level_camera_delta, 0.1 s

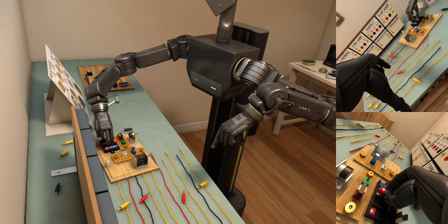R -179 635 886, 11 99 -9, 35 -12 -93, 9, tips 12 28 104, 20 49 106, 6 51 105, -9 36 47, -18 35 43. L 227 498 717, 0 100 0, 97 0 23, 60, tips 13 11 103, 13 -88 104, 5 -36 62, -9 -33 56, -18 -33 51. Base. Camera 679, 4 48 88, 100 -8 0

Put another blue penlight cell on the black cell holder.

R499503500500500500491t502512496i499493497m499496499r500500500l500500500 L500500500500500500501t501499500i500499500m500500501r500500500l500500500 B500500500
